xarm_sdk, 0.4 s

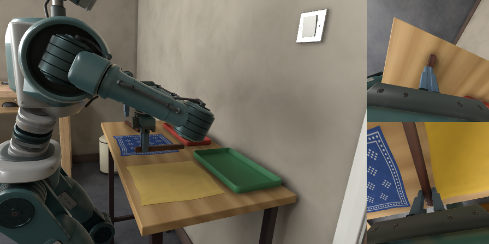R 287 -4 60, 1 0 -100, -2 -100 0, 20. L 329 526 63, 0 0 -100, 99 16 0, 0. Base. Camera 54 -825 376, 41 88 -24, 91 -40 7
right.set_servo_cartesian([287.1, -4.2, 60.4, -179.9, -0.5, -1.4])
right.set_gripper_position(154)
left.set_servo_cartesian([329.3, 525.9, 62.6, -179.9, -0.1, 99.0])
left.set_gripper_position(0)
base.move(0.0, 0.0, 0.0)

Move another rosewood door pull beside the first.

right.set_servo_cartesian([287.1, -4.3, 60.1, -180.0, -0.5, -1.4])
right.set_gripper_position(0)
left.set_servo_cartesian([336.0, 524.9, 48.1, -179.8, -0.1, 99.0])
left.set_gripper_position(309)
base.move(0.1, -0.1, 0.0)
